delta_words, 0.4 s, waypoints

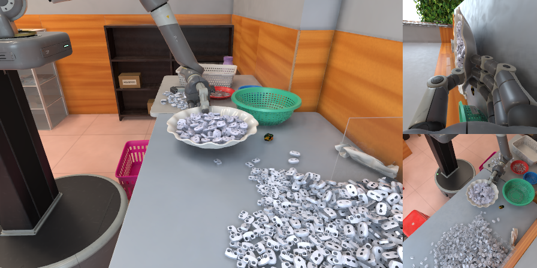R 11 321 776, 18 26 -95, -5 97 26, 0, tips 0 -12 177, 30 10 178, 0 12 177, -30 9 179. Camera 382, 0 46 89, 100 0 0

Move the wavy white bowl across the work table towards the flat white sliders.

R left 27 up 9 near 148 tipnear 1 cw 4 open 1t500528484i500483493m500489496r500483493
